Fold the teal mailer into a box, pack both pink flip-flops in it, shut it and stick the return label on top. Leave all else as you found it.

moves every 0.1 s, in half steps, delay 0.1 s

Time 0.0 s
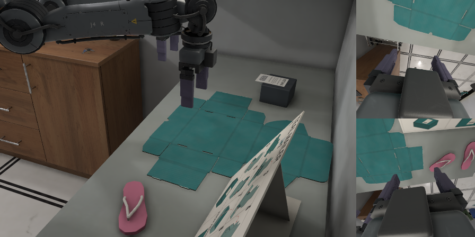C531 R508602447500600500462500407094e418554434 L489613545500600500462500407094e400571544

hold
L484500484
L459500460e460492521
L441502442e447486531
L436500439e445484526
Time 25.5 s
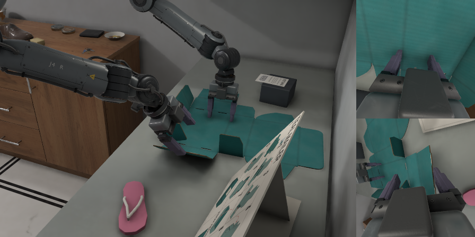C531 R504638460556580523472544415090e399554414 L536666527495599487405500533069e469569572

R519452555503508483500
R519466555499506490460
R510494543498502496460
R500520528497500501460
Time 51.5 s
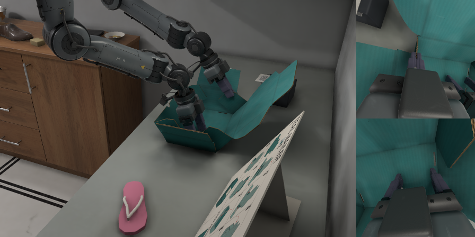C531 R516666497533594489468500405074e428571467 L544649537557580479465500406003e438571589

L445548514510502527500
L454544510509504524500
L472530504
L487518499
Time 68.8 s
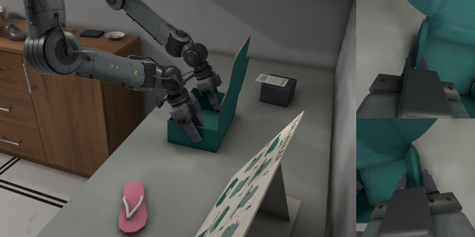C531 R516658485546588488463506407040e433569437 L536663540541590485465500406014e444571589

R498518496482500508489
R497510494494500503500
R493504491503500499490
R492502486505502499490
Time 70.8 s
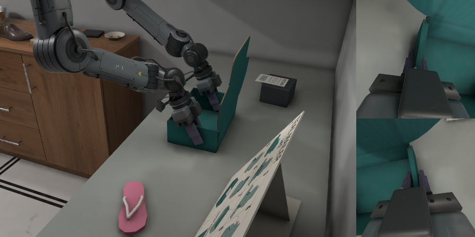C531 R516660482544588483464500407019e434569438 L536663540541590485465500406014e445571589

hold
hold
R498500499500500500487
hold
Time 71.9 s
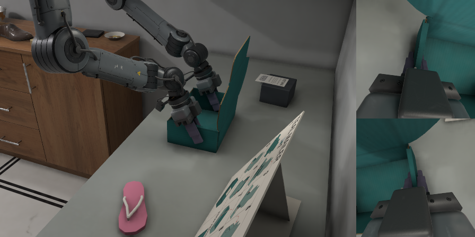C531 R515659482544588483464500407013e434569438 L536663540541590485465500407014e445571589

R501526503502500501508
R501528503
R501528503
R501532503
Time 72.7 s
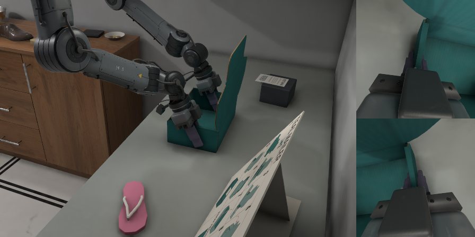C531 R515663482542589483464500407014e435569440 L536663540541590485465500406014e445571589

hold
hold
R501516503498500496514 L500516500497500494514
R501508503 L503508499
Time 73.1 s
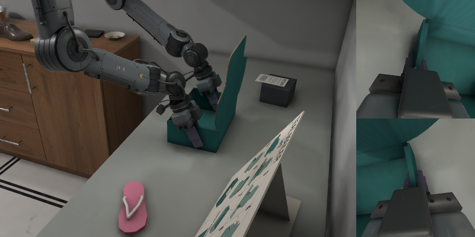C531 R515663482542589483463500407014e435569439 L536663540541590485465500406014e445571589

R501500503 L505500499497502494500
R498486503 L505488499
R488452509 L492456502
R475420511 L475422506
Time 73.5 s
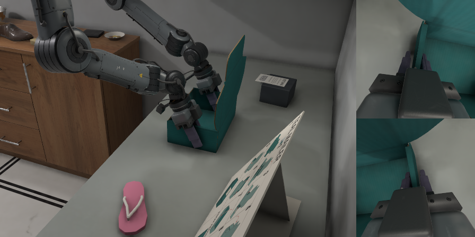C531 R515660483543589483464500407028e434569437 L537661540543589484464500407028e442571591

R467408513 L468408511
R468412507498496499500 L469410517498500499522
R469446482496472500500e490472429 L481434540500500500500
R468482456493448500500e464462411 L492464565501502503500
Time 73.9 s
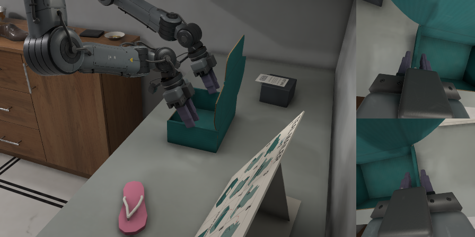C531 R508641485544588484468500405028e432564425 L530641543543588483464500407028e431568600

R466500440490436501500e454452408 L498478575502502504500
R467500441490434501500 L497482572502500504500
R466500443490436501500 L499490546
R463500441490436501500
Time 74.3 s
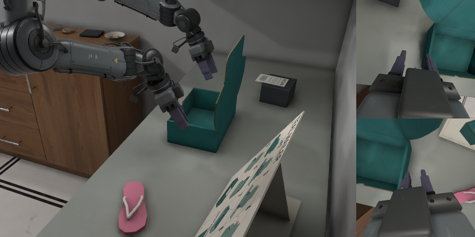C531 R501640472547588500514492401028e424553405 L529636559541590484463500407050e427566604

R463500441489434503500
R465502442489434503500 L501500498
R464502444492436502500
R460502442492436502500
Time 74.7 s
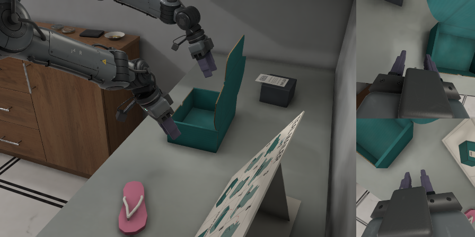C531 R492640459542589515560485421028e422538391 L529636559541590484463500407050e427566604

R461500440490436501500
R461502440489436503500
R458504438489436503500
R456506430490436501500
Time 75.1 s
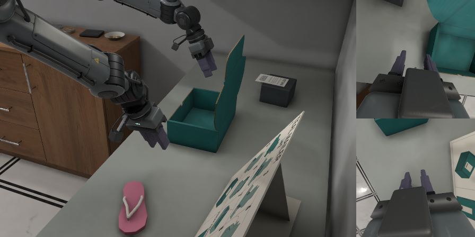C531 R484640448532591525587481455028e422529385 L529636559541590484463500407050e427566604

R446512417490436501500
R440520404489436503500
R439522399489434503500
R442520405492440502500
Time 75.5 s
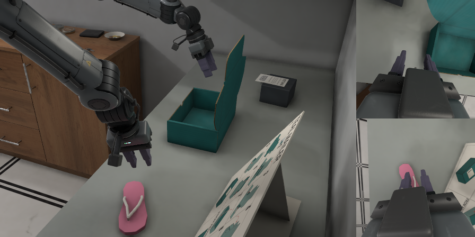C531 R471643427515594530598481509028e421518380 L529636559541590484463500407050e427566604

R465512442495464501500
R488504481497486501500
R499502502
hold
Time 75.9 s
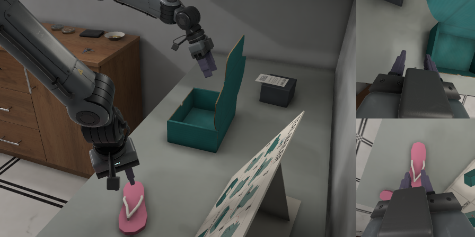C531 R465645417507595530593483532028e421516379 L529636559541590484463500407050e427566604

hold
hold
L503500499
L505500499
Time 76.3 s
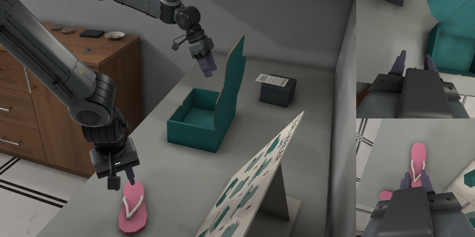C531 R465645417507595530593483532028e421517379 L529636559541590484463500407050e427566603

hold
hold
L500500500
hold
R500504500
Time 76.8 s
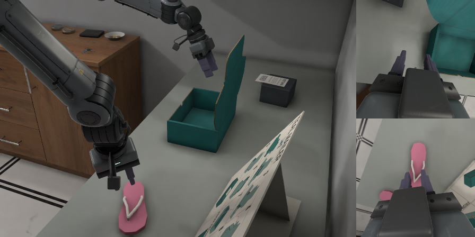C531 R465645417507595530593483532028e421517379 L530636559541590484463500407050e427566603

R501524503500502500500
R501544505500504500500e516532512
R502554508
R505552508500502500500
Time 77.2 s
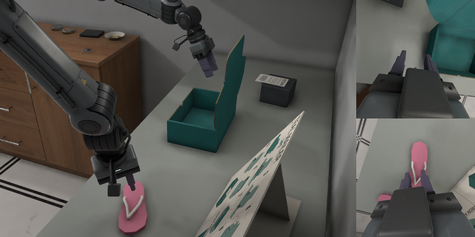C531 R465653418508595530594483530028e424523382 L530636559541590484463500407050e427566603

R500542504500502500500
R500530500
R499524497
R500522500
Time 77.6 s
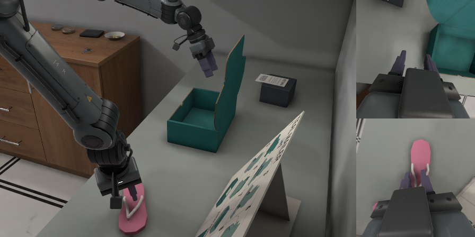C531 R465661418508595530594483530028e425529385 L530636559541590484463500407050e427566603

R499514502
hold
hold
R501500498500500500472
hold
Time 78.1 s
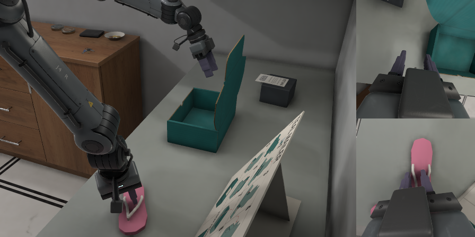C531 R465663418508595530594483530028e426530386 L530636559541590484463500407050e427566603

hold
hold
hold
hold
hold
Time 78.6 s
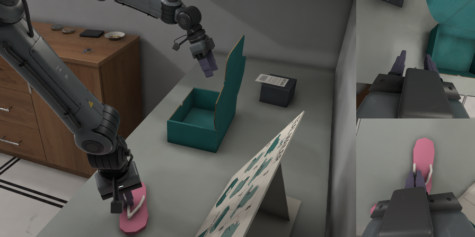C531 R465663418508595530594483530006e426530386 L530636559541590484463500407050e427566603

hold
R500498500
R500482500
R500460500
R500438500
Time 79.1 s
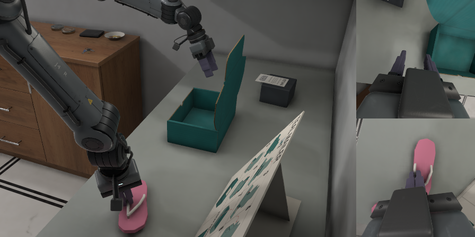C531 R465659418508595530594483530006e425527384 L530636559541590484463500407050e427566603

R500424500
R500418500
R500422500
R500452500
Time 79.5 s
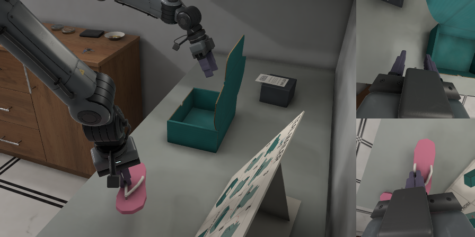C531 R465641418508595529594483530006e420514378 L530636559541590484463500407050e427566603

hold
hold
hold
hold
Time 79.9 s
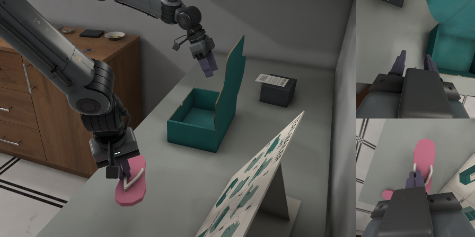C531 R465640418508595530594483530006e420512378 L530636559541590484463500407050e427566603

hold
hold
hold
R499500497
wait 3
R527496541500508500500
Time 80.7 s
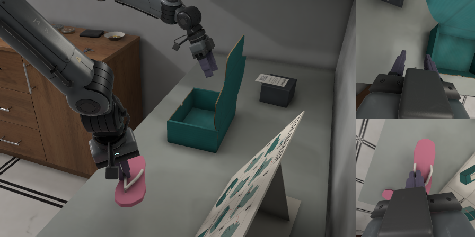C531 R465640418508595530594483530006e420512378 L530636559541590484463500407050e427566603

R552494582500516500500
R564494600500516500500
R563494598500516500500
R564492593500518500500e544550524
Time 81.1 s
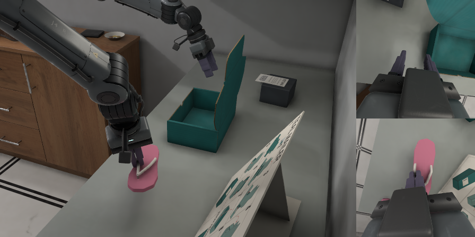C531 R476639435511595529596483520006e426522382 L530636559541590484463500407050e427566603

R563492595500518500500e548550528
R563492595500516500500
R561494594500516500500
R561494594500518500500
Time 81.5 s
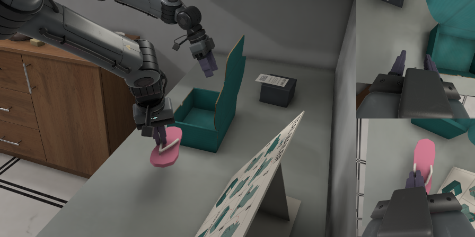C531 R490637455515595527598483507006e437534389 L530636559541590484463500407050e427566603

R561492594500518500500
R562492592500516500500
R562494592500516500500
R561496594501514498500
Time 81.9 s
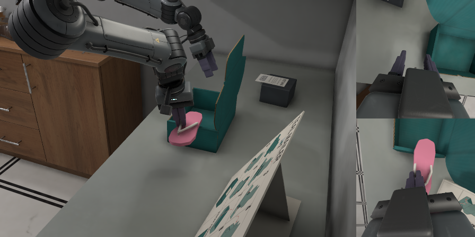C531 R503636476518595525598483494006e449546403 L530636559541590484463500407050e427566603

R560498596501510498500
R561502594498506499500e567528583
R562508592
R554530585500500500500
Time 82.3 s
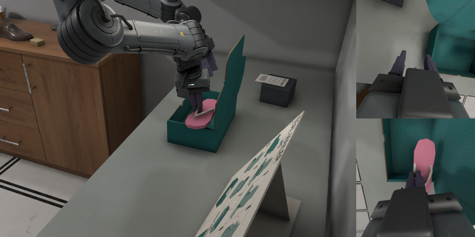C531 R517636497520595523598482487006e463552421 L530636559541590484463500407050e427566603

R540554570
R522566538
R508570510
R500574496
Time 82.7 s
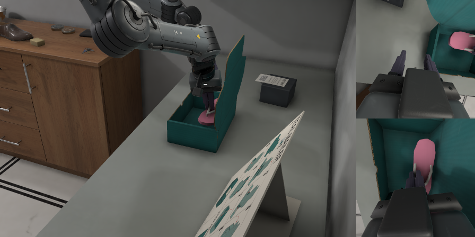C531 R525648509520595523598483487006e468556435 L530636559541590484463500407050e427566603

R498568496
R498546499
R498524499
R499512497
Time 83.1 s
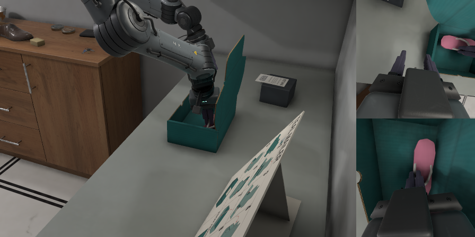C531 R525659509520595524598483487006e468557440 L530636559541590484463500407050e427566603

R501508498500500500516
R500506500
R500502500
hold
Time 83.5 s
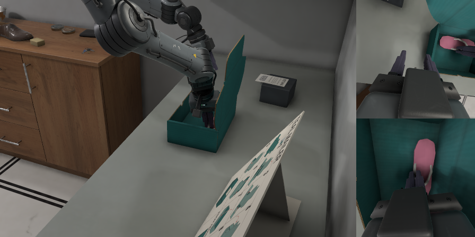C531 R525662509520595524598483487014e468558441 L530636559541590484463500407050e427566603

hold
hold
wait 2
R500492500
R500454500
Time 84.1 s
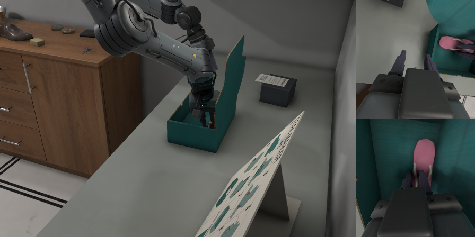C531 R525661509520595524598483487022e468558440 L530636559541590484463500407050e427566603

R500414500
R501396498e506480455
R498402492500502500506
R478438455502518504500
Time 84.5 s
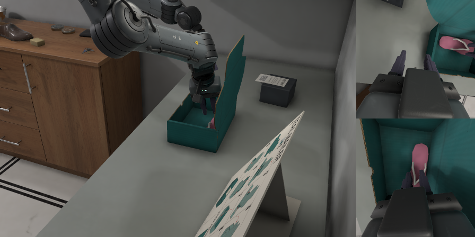C531 R525643509521595524598482487022e468554430 L530636559541590484463500407050e427566603

R452480412508534507500
R439502387509542508500
R440504386509544508500
R444502390509544508500
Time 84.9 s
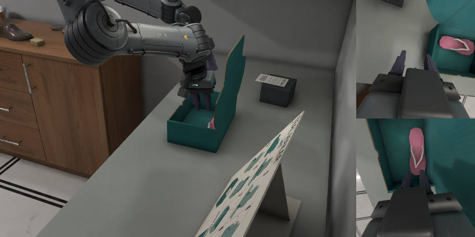C531 R515638489522595523592488462028e451553412 L530636559541590484463500407050e427566603

R442500389508544507500e419464420
R443500388508542507500e424454425
R443502388509542505500e423448434
R442502389509544505500
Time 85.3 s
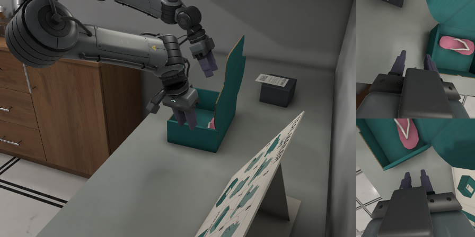C531 R502638465525595521575495433028e433543396 L530636559541590484463500407050e427566603

R442502389509544508500
R445500389509542508500
R445500389509542505500
R442500389508542507500
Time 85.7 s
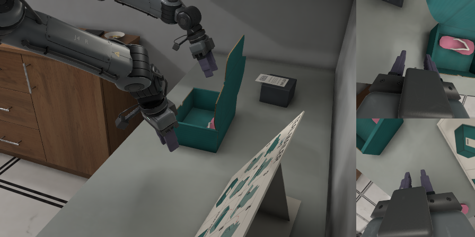C531 R490638440527594519549504413028e419529385 L530636559541590484463500407050e427566603

R444502390508542507500
R445508389507538504500
R444514390507530504500
R444516390504526505500
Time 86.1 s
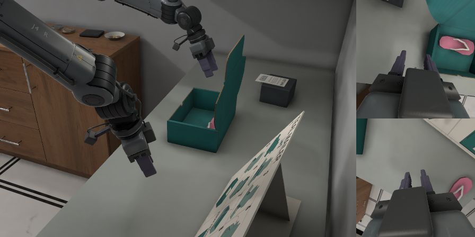C531 R477639416528595516520511403028e412515380 L530636559541590484463500407050e427566603

R444516390504526505500
R442518389505526503500
R442518389505526503500
R444518390504526505500
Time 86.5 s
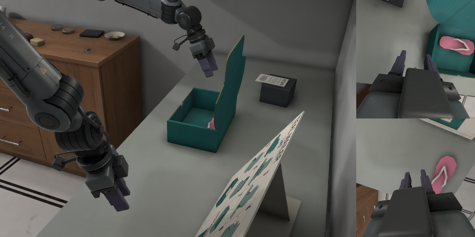C531 R464643392528595514500515401028e410509378 L530636559541590484463500407050e427566603

R448516400504524505500
R468510437503516502500
hold
hold
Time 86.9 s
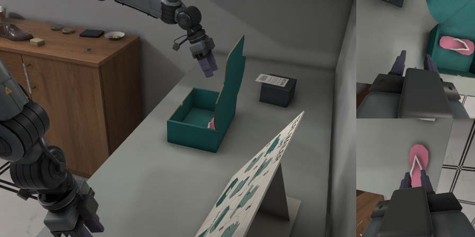C531 R455645374528595513485518403028e409509378 L530636559541590484463500407050e427566603

hold
hold
hold
R497522498
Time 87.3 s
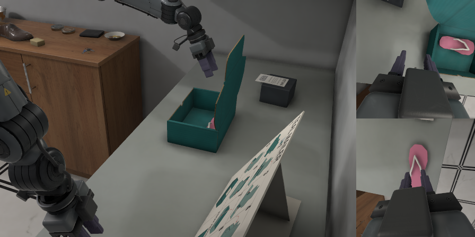C531 R455645375528595513485518403028e409509378 L530636559541590484463500407050e427566603

R493546496500502500500
R490556497e506552517
R491552495500502500500
R496540495
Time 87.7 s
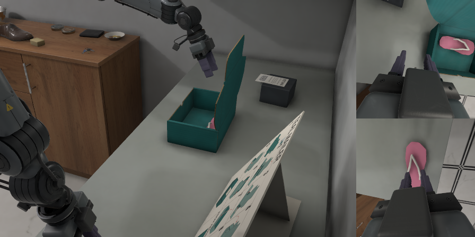C531 R454655374528595513485518403028e410520382 L530636559541590484463500407050e427566603

R497530501
R500526500
R500524500
R500514500
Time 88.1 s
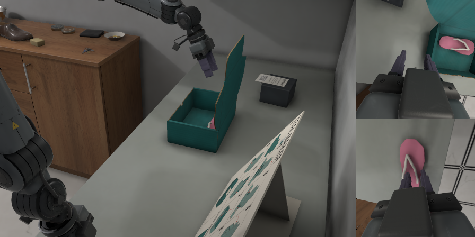C531 R454662373528595513484518403028e411526385 L530636559541590484463500407050e427566603

hold
hold
R500500500500500500472
hold
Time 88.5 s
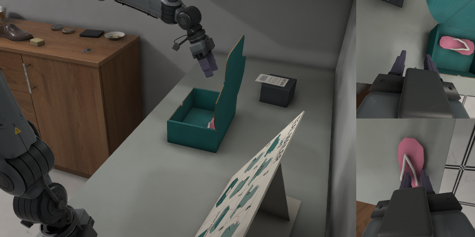C531 R454663373528595513484518403028e411526385 L530636559541590484463500407050e427566603

hold
hold
hold
hold
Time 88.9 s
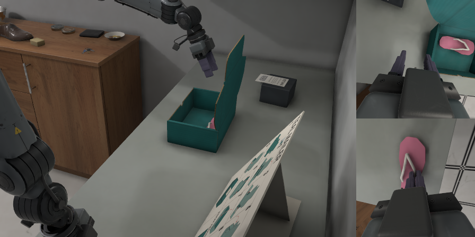C531 R454663374528595513484518403006e411526385 L530636559541590484463500407050e427566603

R501496498
R500480500
R500460500
R499438497
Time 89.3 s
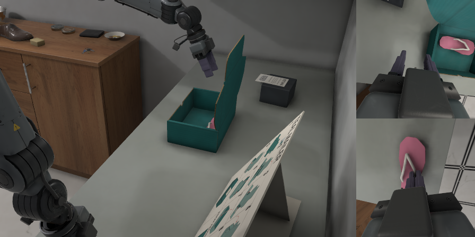C531 R454659374528595513484518403006e410522383 L530636559541590484463500407050e427566603

R499424497500500500500
R500418500
R499424502
R500454500
